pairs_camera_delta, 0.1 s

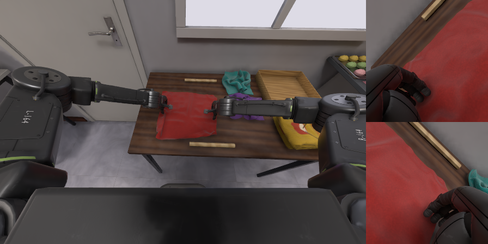R 173 -49 690, 0 52 85, 9 -85 52, 58, tips 12 4 105, 18 74 105, 3 74 105, -10 75 102, -23 77 91. L -109 -80 710, -1 52 85, -12 85 -52, 54, tips 12 -6 104, 18 -73 105, 3 -73 105, -11 -73 103, -23 -73 92. Base. Head 0 58. Camera 1336, 0 -53 -85

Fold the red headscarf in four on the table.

R: position x=+0 y=+1 z=+1 grip=+1 thumb thumb_x=+0 thumb_y=+0 thumb_z=+0 index index_x=+0 index_y=+0 index_z=+0 middle middle_x=+0 middle_y=+0 middle_z=+0 ring ring_x=+0 ring_y=+0 ring_z=+0 little little_x=+0 little_y=-1 little_z=+0 | L: position x=+0 y=+1 z=+2 thumb thumb_x=+0 thumb_y=+0 thumb_z=+0 index index_x=+0 index_y=+0 index_z=+0 middle middle_x=+0 middle_y=+0 middle_z=+0 ring ring_x=+0 ring_y=+0 ring_z=+0 | base forward=+0 left=+0 turn_left=+0.0 | head pan=+0.1 tilt=-0.1
